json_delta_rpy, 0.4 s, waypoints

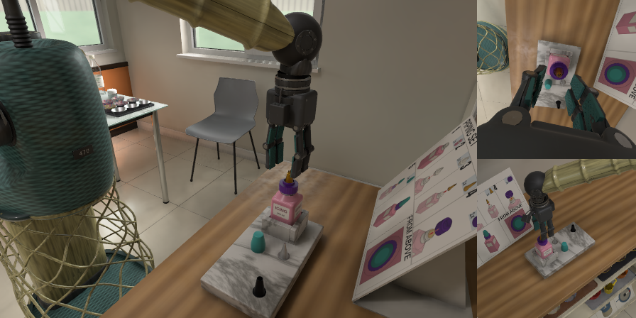R 790 82 208, 1 0 -100, 99 -16 1, 47. Camera 981 -427 488, -46 76 -46, 86 52 0

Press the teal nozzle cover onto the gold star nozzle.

{"arm": {"position": {"x": -17.9, "y": -67.5, "z": -69.1}, "rotation": {"roll": 0.0, "pitch": 0.3, "yaw": 0.0}, "grip": 0.36}}
